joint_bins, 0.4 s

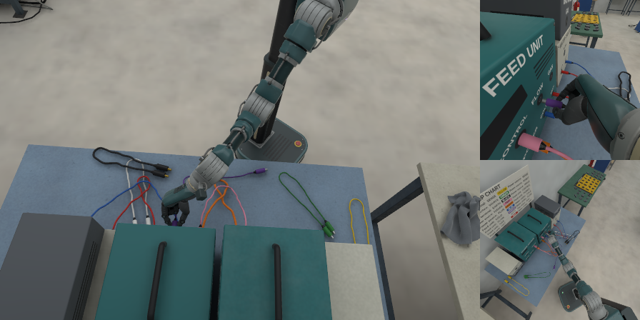R joints -1 46 79 61 -15 -64 80, 97 -896 158, 32 -46 -83, -83 -56 -1, 5, tips 15 33 124, 16 60 125, 7 46 62, -10 44 56, -22 42 51. Torso joints 784. Base. Camera 379 -1053 1108, -24 43 -87, 79 61 8

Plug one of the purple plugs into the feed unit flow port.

129 130 127 124 127 129 129 0 128 128 128 128 128 128 128 128 128 128 128 128 128 128 128 128 128 128 128
